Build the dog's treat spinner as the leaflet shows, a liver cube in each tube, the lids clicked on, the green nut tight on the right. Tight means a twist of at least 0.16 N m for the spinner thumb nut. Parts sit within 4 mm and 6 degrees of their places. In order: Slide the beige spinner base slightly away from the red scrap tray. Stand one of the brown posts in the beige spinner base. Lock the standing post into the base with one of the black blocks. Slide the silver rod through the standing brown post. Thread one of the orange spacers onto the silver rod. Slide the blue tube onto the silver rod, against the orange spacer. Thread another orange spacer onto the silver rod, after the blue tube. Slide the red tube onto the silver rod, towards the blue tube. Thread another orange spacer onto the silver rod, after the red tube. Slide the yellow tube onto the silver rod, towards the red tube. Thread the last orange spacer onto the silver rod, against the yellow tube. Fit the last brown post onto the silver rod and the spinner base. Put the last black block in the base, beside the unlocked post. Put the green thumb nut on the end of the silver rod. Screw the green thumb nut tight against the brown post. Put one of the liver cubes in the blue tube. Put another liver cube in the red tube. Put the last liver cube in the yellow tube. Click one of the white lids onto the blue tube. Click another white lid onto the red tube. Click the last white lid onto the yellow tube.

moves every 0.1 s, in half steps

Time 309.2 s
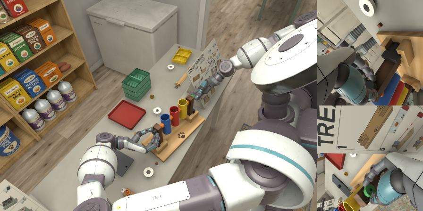C549 R540728461431500428475594523000t505544653i539574655m509554589e684646499 L480729400569500572437450560018t522464653i534426654m509425654e448659281

Rt511505500i494494498
Rt512505498i493494497
Rt512506498i492494497
Rt513506497i492493497
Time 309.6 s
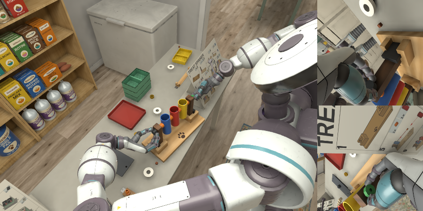C549 R540728461431500428475594523007t511539653i532579655m509554589e684646499 L480729400569500572437450560018t522464653i534426654m509425654e448659281

Rt513508497i493492497
Rt512509497i494491497
Rt510511497 Lt500479494
Rt503497500i497503500
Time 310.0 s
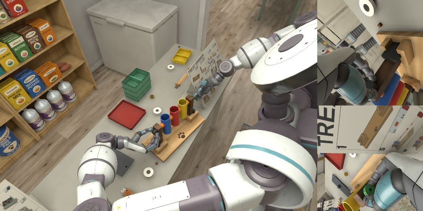C549 R540728461431500428475594523011t521536653i524581655m509554589e684646499 L480729400569500572437450560018t522464653i534426654m509425654e448659281

Rt501495500i499506500
Rt499495500i501505500
Rt493497500i507502500
Rt486503500i514497500
